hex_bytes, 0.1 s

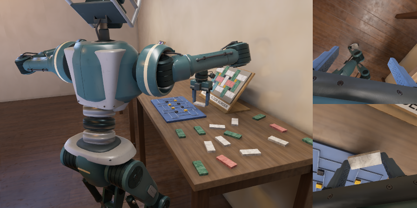R 231 431 1134, 1 100 0, 75 -1 -66, 69. L -420 333 1281, 0 100 0, 86 0 50, 110. Base. Camera 485, -1 36 93, 100 3 0

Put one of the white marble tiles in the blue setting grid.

82B6CD7FB8067FD8DB770800800800800800800000800800800
